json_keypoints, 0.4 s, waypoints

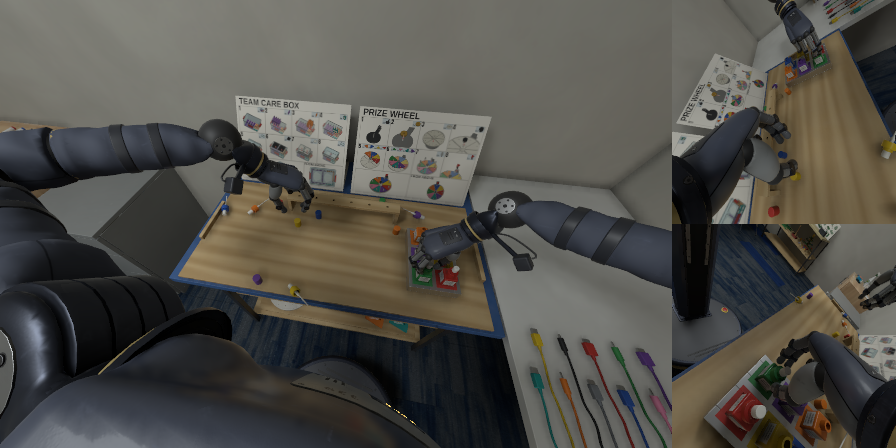R 455 -88 97, 0 0 -100, -48 87 0, 30, tips 14 24 125, 24 69 125, 6 69 125, -10 40 66, -22 39 60. L 430 279 192, 0 0 -100, -58 82 0, 33, tips 15 -23 124, 24 -71 125, 7 -71 125, -10 -40 66, -21 -39 60. Base. Head 23 53. Camera 119 30 624, 56 24 -79, 39 -92 0
{"right": {"points": [455.1, -88.3, 217.3, 467.2, -109.8, 97.3, 443.0, -66.1, 97.4], "thumb": [14.4, 24.3, 124.7], "index": [23.9, 68.9, 125.1], "middle": [6.3, 69.5, 125.1], "ring": [-9.8, 40.4, 65.9], "little": [-21.5, 39.2, 59.6]}, "left": {"points": [429.9, 278.9, 312.4, 414.7, 301.2, 192.4, 445.5, 257.6, 192.3], "thumb": [15.2, -22.6, 123.9], "index": [24.1, -71.2, 124.8], "middle": [6.9, -70.8, 125.3], "ring": [-9.6, -40.4, 66.3], "little": [-21.0, -38.7, 59.8]}, "base": [0.0, 0.0, 0.000], "head": [0.400, 0.918]}

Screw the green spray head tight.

{"right": {"points": [455.4, -88.1, 216.9, 468.8, -101.7, 96.9, 442.2, -74.3, 96.9], "thumb": [14.6, 31.4, 124.7], "index": [23.9, 64.9, 125.1], "middle": [6.3, 63.5, 125.1], "ring": [-9.8, 40.6, 65.9], "little": [-21.4, 39.5, 59.5]}, "left": {"points": [430.1, 278.8, 312.3, 414.8, 301.1, 192.4, 445.7, 257.4, 192.2], "thumb": [15.3, -22.5, 123.9], "middle": [6.8, -70.5, 125.2], "ring": [-10.4, -40.4, 66.3], "little": [-20.6, -38.7, 59.8]}}
